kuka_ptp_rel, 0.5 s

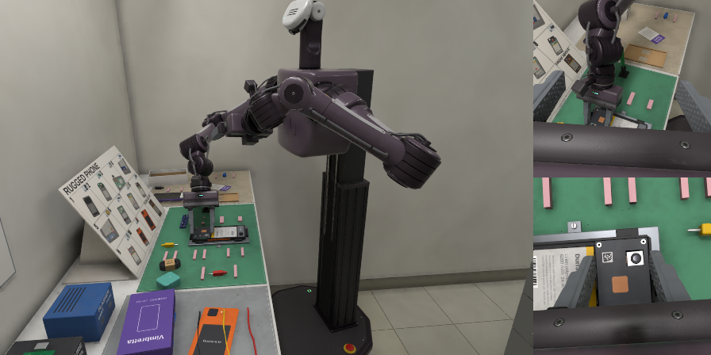R joints 59 23 -79 94 -56 -19 -114, 453 90 35, 11 51 -85, 98 -21 0, 52. L joints -23 71 49 136 -63 43 -119, 352 174 348, 15 -88 -45, -99 -11 -13, 110. Torso joints 726. Base. Camera 568 1081 562, -30 -89 -34, -95 32 0

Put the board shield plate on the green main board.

R: PTP_REL {A1 0.04, A2 0.03, A3 0.03, A4 0.07, A5 -0.06, A6 0.01, A7 0.06}
R: GRIP(58.3)
